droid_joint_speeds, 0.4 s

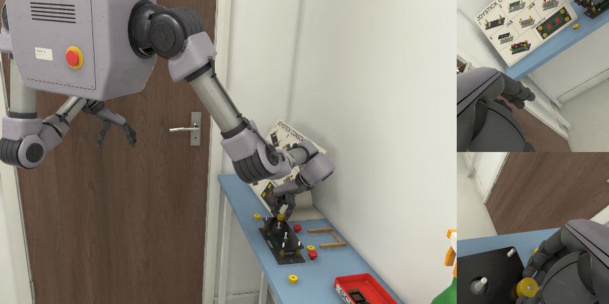R joints 7 33 74 69 -82 -88, 407 -413 864, -1 0 -100, 25 97 0, 21, tips 15 28 125, 22 63 125, 5 63 125, -11 40 66, -27 38 59. L joints -17 -2 139 25 -94 -39, 321 190 1019, 0 0 -100, -70 72 0, 96, tips 15 12 123, 26 -105 124, 5 -106 125, -16 -106 122, -40 -102 103. Torso joints 615. Base. Camera -721 -684 1484, 87 37 -34, 41 -91 6

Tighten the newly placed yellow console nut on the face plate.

[-0.62, 0.04, 0.67, -0.45, 1.14, 1.80, 0.98, 0.006, 0.053, -0.016, -0.003, -0.015, -0.007, 0.000, -0.029, -0.010, 0.000, 0.001, -0.007, 0.001, 0.000, -0.009, 0.01, 0.00, 0.00, 0.00, 0.00, 0.00, 0.00, 0.000, 0.000, 0.000, 0.000, 0.000, 0.000, 0.000, 0.000, 0.000, 0.000, 0.000, 0.000, 0.000, 0.000, 0.000, 0.000, 0.000, 0.000, 0.000]
